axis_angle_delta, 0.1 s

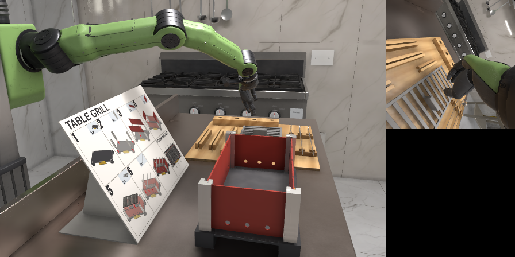R 479 -680 1003, 15 -30 -94, 92 39 2, 22, tips 15 28 124, 23 65 125, 7 65 125, -10 40 66. Base. Camera -745 -878 1318, 90 32 -30, 33 -95 -2

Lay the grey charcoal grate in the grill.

position: -2.3 -3.2 -2.8; rotation: 0.16 0.12 -0.98 16.3; gripper: 2.2; thumb: 0.0 0.0 0.0; index: 0.0 0.0 0.0; middle: 0.0 0.0 0.0; ring: 0.0 0.0 0.0
base: 0.0 0.0 0.0
